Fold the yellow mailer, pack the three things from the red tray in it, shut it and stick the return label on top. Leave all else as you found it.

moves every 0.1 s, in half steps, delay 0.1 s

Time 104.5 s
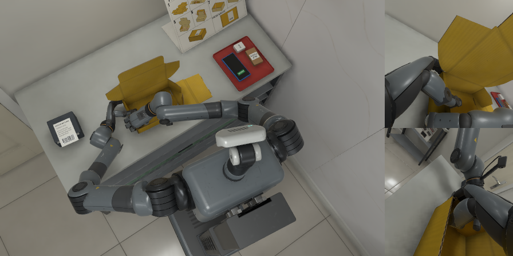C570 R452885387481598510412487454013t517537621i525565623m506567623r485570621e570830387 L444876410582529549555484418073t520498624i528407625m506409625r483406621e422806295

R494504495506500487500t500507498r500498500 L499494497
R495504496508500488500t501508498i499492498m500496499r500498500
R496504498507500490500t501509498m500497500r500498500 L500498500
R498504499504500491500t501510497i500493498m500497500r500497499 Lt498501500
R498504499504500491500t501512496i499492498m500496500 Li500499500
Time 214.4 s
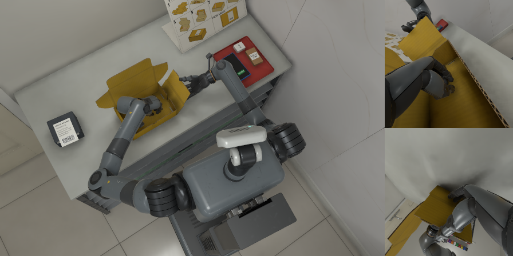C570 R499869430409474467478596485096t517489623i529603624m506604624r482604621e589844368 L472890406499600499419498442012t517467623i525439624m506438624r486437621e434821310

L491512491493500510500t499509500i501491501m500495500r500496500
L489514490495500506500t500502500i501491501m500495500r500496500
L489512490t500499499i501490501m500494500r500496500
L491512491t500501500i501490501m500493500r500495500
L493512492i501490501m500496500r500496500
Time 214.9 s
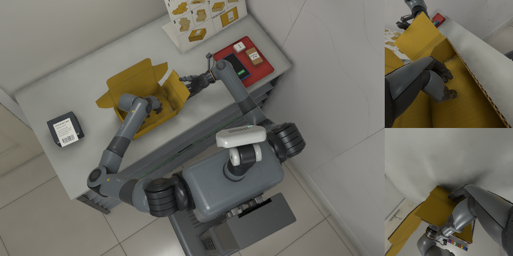C570 R499869430409474467478596485096t517489623i529603624m506604624r482604621e589844368 L470890405493600495419491442031t517477624i526430624m506430625r485431621e433820311

L493512490t500504500i501490500m500497500r500495500
L493512490t500504499i501490500m500498500r500496500
L493512490t500505500i501489500m500496500r500495500
L493510490t500504500i501489501m500496500r500496500
L493510490t500505500i501488500m500494500r500495500
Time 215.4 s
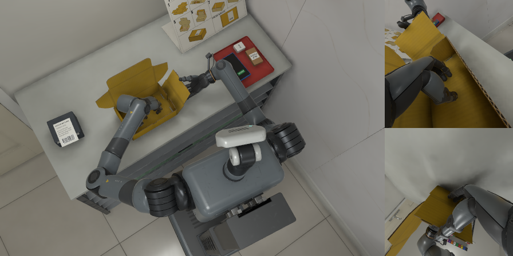C570 R499869430409474467478596485096t517489623i529603624m506604624r482604621e589844368 L468890404493600495419492442043t517482624i526422624m506423624r485424621e433820310

L495510491t500504500i501489500m500494500r500496500
L497510492t500505500i501489500r500495500
L496510494t500505500i501490500m500495500r500496500
L494510493t500505500i501490500m500494500r500495500
L494510493t500505500i501490500m500494501r500496500
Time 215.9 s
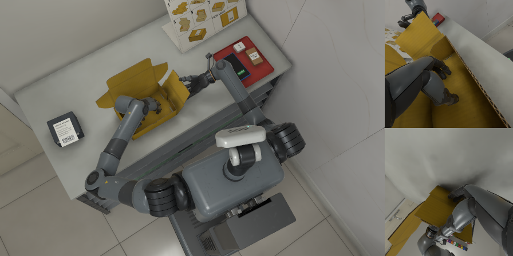C570 R499869430409474467478596485096t517489623i529603624m506604624r482604621e589844368 L466890403493600495419492442057t516489624i527414624m506416624r484417621e432819309

L495512491498500499500t500505500i501490500m500494501r500495500
L495514491502500496500t500504500i501490500m500493501r500496500
L495514491502500496500t500505500i501492500m500492501r500495500
L493512490t500505500m500490501r500496500
L494514493499500497500i500504500
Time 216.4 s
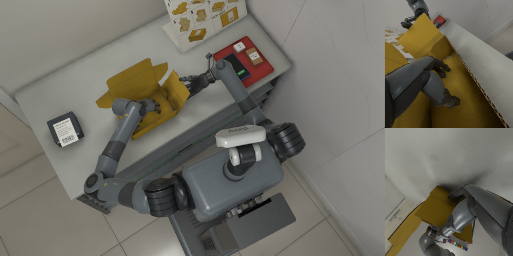C570 R499869430409474467478596485096t517489623i529603624m506604624r482604621e589844368 L465890401497600498419496442074t516496624i528401624m506411624r484410621e431819306

L494518493504500491500i499508501m500492501
L496516494509500486500i499507500
L496512494509502485500m500493501
L493512492510502483500t501496500i500504500m500502500r500502500
Rr500499500 L489512490508500482500e500504482
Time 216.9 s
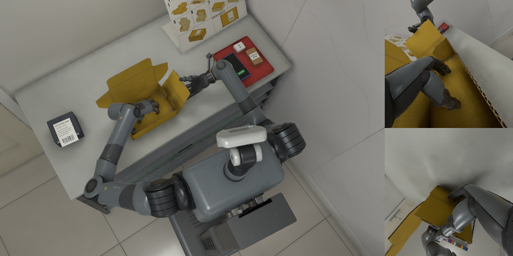C570 R499869430409474467478596485096t517489623i529603624m506604624r482604621e589844368 L465890401506600505419508442079t516500623i528408625m506402625r483409621e431820303

L489514490507500486500t501494500i500505500m500509499r500505500
L491516491t501495501i500503500m500500499r500503500
L493518492t501487501i499507500m500502500r500504500
Rr500500501 L494518493t501476498i499513499m500505500r500504500
L494520493t501477498i499512499
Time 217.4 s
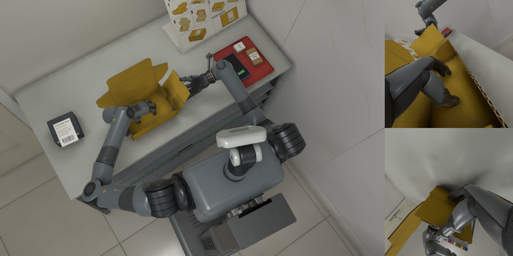C570 R499869430409474467478596485096t517489623i529603624m506604624r482604621e589844368 L462889400512599508420514442064t517492624i527416625m506407624r484414621e430820300

L498520495t502470495i499515498m500510499r500504500
L500518496t502479497i499510499m500509500r501506500
L501514498t502488498m500509499
L499508497t499516504i501494502m500507501r501506500
R500500500r500499500 L498508495t498522505
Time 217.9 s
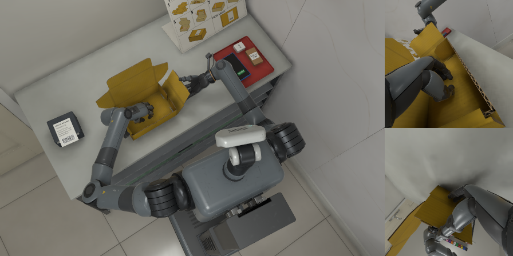C570 R499869430409474467478596485096t517489623i529603624m506604624r482604622e589844368 L461891399513599509420516443021t518464620i525433623m506421624r485421621e430820299

R498500499 L494510493499500502500t499515504i500496501m500503501r500504500
L491514491495498506500t499513503m500504500r500504500
Rr500498500 L490518493492498507500t499508502i500504500m500505500r500505500
L490518493496500505500t499506502i500501500m500501500r500504500
L491518491496500503500t499503501i500503500m500501500r500503500
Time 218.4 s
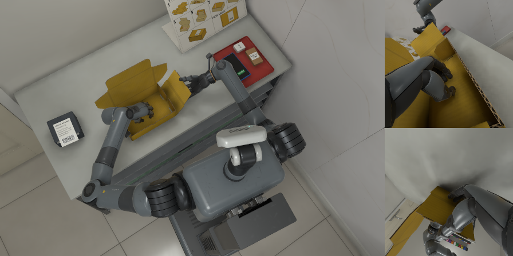C570 R499869430409474467478596485096t517489623i529603624m506604624r482604621e589844368 L461890398510599506420512442022t518467622i526429625m506428625r485428621e430819299

L493516492494500504500t498510502i500501500m500502500
R495496497501502498500 L495516496492500507500t498515503
R493486492504502495500 L498514499491502509500t498518504
R486488487502502496500r500498500 L497514496492502507500t498521504
R481502484497502501500e507502494 Lt498521503
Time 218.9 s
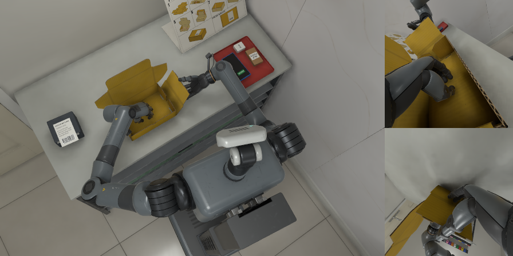C570 R498867429408477468480597488096t517489623i529603624m506604624r482604621e590845367 L460890398505600501419504442020t518467622i526431625m506430624r485430621e430818301

R481512489496502505500e508500502 Lt498519503
Lt498516502
R496504500
hold
Lt499507501
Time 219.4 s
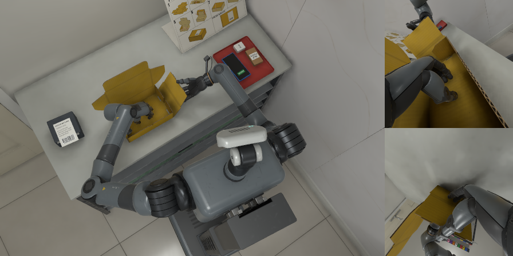C570 R496868427408474469478596486096t517489623i529603624m506604624r482603621e591845366 L460890398503600500419502442035t517482624i526430625m506430625r485430621e429818302

Rr500500501 Lt499505500
Lt499502500
R494502504 Lt499500500
Lt499498500
Lt499497500
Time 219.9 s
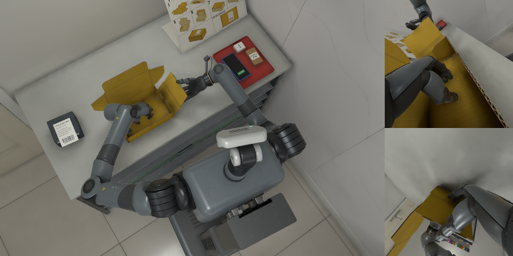C570 R496868427408474469478596486096t517489623i529603624m506604624r482604621e591845366 L460890398502600500419502442037t516484624i526430625m506430625r485430621e429818302

Lt500496500
Lt500495500
Rt500498499i500503499m500502500r500502500 Lt500494500
R492496498501500498500m500503500r500503500 Lt500493500
R486490491503502495500t500501500i500499500m500499500r500500499 Lt500492499
R483492490i500498501 Lt500491499
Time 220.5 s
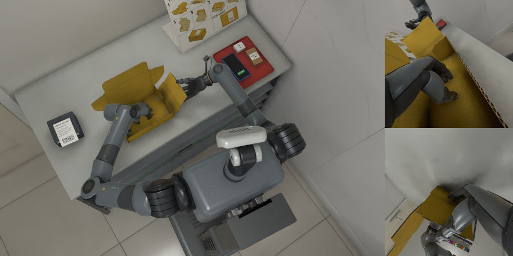C570 R495868427408475469478597486096t517488622i529606624m506606625r482606621e591845366 L460890397502600499419501442035t516482624i526430625m506430625r485430621e429818302

R481498489 Lt500491499
R481508489498500504500r500498500 Lt500490499
R485514491496500505500r500498501e500500500 Lt500490499
R490512498496500505500e504498502 Lt500489499
R495506502 Lt500489498
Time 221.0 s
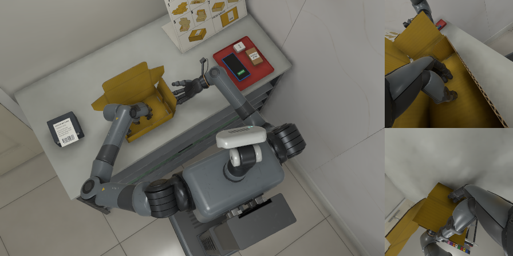C570 R491868423408475469479597486096t517490622i529604624m506604624r482603621e590845365 L459890397502600499419501442033t516480624i526430625m506430625r485430621e429818302

Rr500501500 Lt501488498
hold
R496502503502502501500t499503501i500497500m500497500r500499500 Lt501487498
R497508501516500508500r500498500 L504518500503500493500
R496514498533500515500i500498500e514504489 L504518500504500491500t501487498
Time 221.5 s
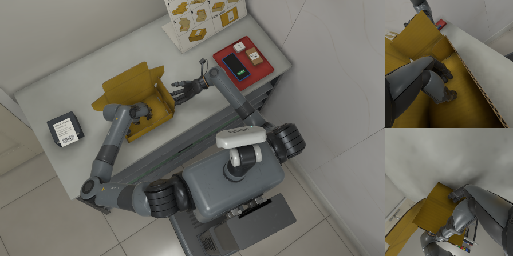C570 R491868423408474469478597487096t517490623i529603625m506603624r482602621e591845365 L459890397502600499419501442032t517479624i526430625m506430625r485430621e429818302

R495516497540500519500e522502490 L504518500504500491500t501489498
R495514496540500519500e515504487 L503518499503500493500
R495516496540500519500 L501518498503500493500t500497500
R495516496540500519500t500503500i500496500m500497500r500498500 L502516496503500493500t500501501
R494512499541498517500t500506500i499494500m500495500r500496500 L502516496503500493500t499504502
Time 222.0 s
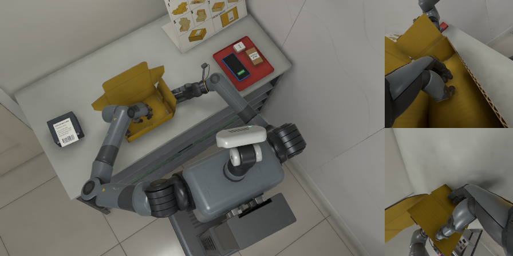C570 R491872422413473460463591519091t517493623i529601625m506600624r483600621e594846362 L460890398506600502419507442019t518466621i526430625m506430625r485430621e430819301

R491510505542496515500t500502500i500499500m500499500r500495500e502498505 L501518498503500493500t500506502
R489510508541494512500t500508501i500496501m500497501e504492520 L501518498t500508502
R489510510542492509500t500515501i499492501m500495500e498492519 L501518498499500497500t499509502
R487508509543492507500t501517501i499490501m500494500 Lt499511503
R487508509543492507500t501511500m500496500 Lt499512503
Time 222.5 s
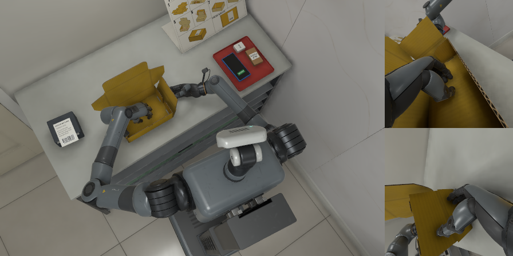C570 R489875422418481447451572550075t517503624i528593625m506595625r483595621e593846363 L460890398510599504419511442021t517468622i526430625m506430625r485430621e430819300

R487508509542492509500t500489499i500505499m500503500 L498520495t499513503
R489508510542492509500i501508499m500504500 Lt499514502
R487508509543492507500i501509498 Lt499515502
R484508510542494504500i501506499e493494514 Lt499516502
R478506523537506495500e502496510 Lt499517502
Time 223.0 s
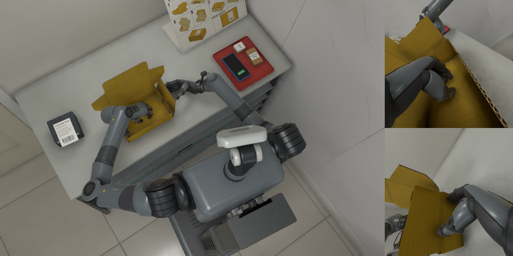C570 R487877424423498437442543569079t517500624i528595625m506595624r483595621e589845366 L460890398510599504419511442024t517470623i526430625m506430625r485430621e430819300

R471502537530518488500e503498504 Lt498518502
R463496540526516486500e495494515 Lt498518502
R460494534524504487500t500501500i500498500e486486531 Lt498519502
R462494520519486491500i500497500 Lt498520502
R468496507514468498500 Lt498521502
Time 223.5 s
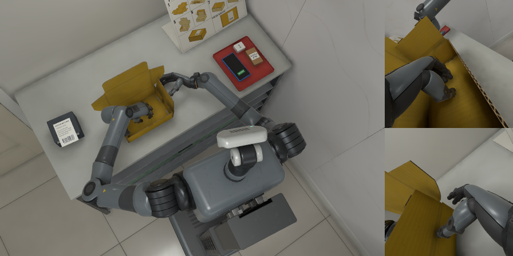C570 R480877432420522445450526583083t516497624i528598624m506595624r483595621e588843371 L461890398510599505419511442025t517472623i526430625m506430625r485430621e430819300

R475494493512460503500t501502500i500498500
R481492484507460508500t501502500 Lt498521501
R484492488492468503500
R486490498478480494500 Lt499519501
R487488509468492487500
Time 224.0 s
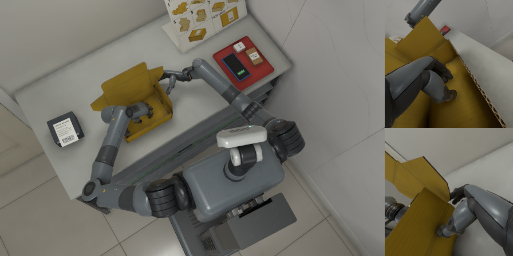C570 R475875429440524424426519564079t516499623i528595624m506595624r483595621e575833384 L461889398510599505419511442031t517477624i526430625m506430625r485430621e430819300

R488490512463502485500
R487492509470518484500 Lt499515501
R487496500483530483500 Lt499514501
R489500490501536487500
R490502484517536492500 Lt499513501
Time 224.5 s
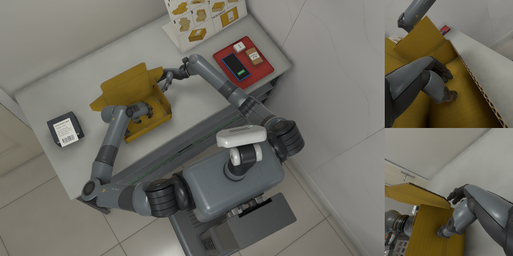C570 R472872431436512424435543562080t516499623i528595624m506595624r483595621e575832386 L461889398510599504419510442032t517479624i526430625m506430625r485430621e430819300

R491508481529530500500t501501500 Lt499512501
R493512477537522506500
R498518477541512511500 Lt499509500
R500524480540502514500 Lt499508500
R500522491524500509500t495499500 Lt499508500
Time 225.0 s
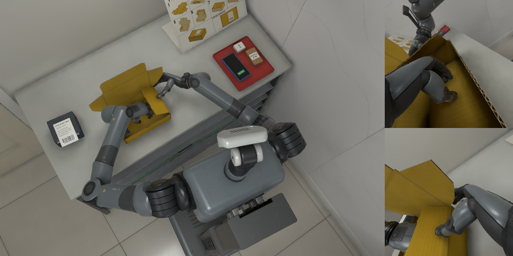C570 R471873427420527446451523584079t522500623i528595624m506595624r483595621e587842372 L461889398509599504419510442034t517481624i526430625m506430625r485430621e430819301

R498520495510500502500 Lt500505501i500501500
Rt491497500 Lt500496500i500503500m500502500
Rt489496500 Lt501490499i500505499m500503499
Rt488495500i500500501 Lt501488498i500506499m500503499
Rt486494499 Lt501491498i500503499
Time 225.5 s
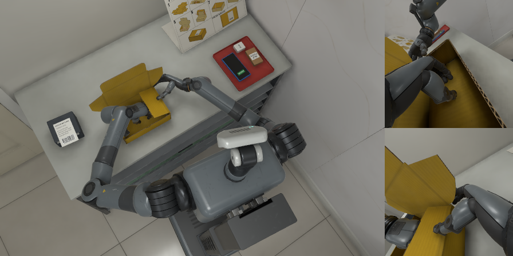C570 R472874427419527449450513586077t526502624i528595624m506595624r483595621e588843370 L460890398509600504419509442028t517477623i525433625m506432624r485430621e430819300

Rt485495498 Lt500495500i500499500m500499500
R497516496t484495498 L508520502t500499500
R499518497505500498500t483496498 Lt500501501i500497501
Rt482496497 Lt500502501
Rt480496497 Li500498500m500499500
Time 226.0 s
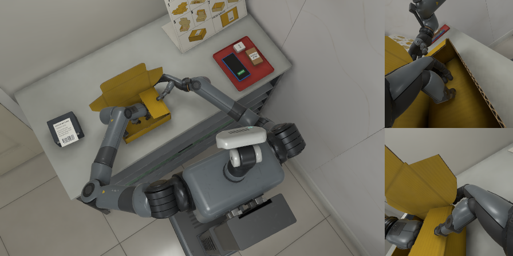C570 R471873427419527449450513586079t523499624i528595625m506595624r483595621e588843370 L459890397509599504419510442024t517473622i525434624m506432624r485430621e430819300

Rt480497497 Lt500502501
Rt480497497 Li500498500
Li500499500
R500524496 Lt500500501
R498524495 L504522500t500499501i500501500
